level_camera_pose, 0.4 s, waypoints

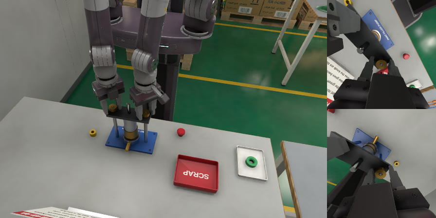R -162 587 576, 0 100 1, -84 0 -53, 42. L -37 586 553, 0 100 0, 84 0 54, 42. Base. Camera 1596, 3 71 70, 100 -5 0
R459647394500600501416500447042 L491647388500600500584500554042 B500500500

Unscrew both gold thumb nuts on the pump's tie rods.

R460647394500600501416500446000 L491647389500600500585500553000
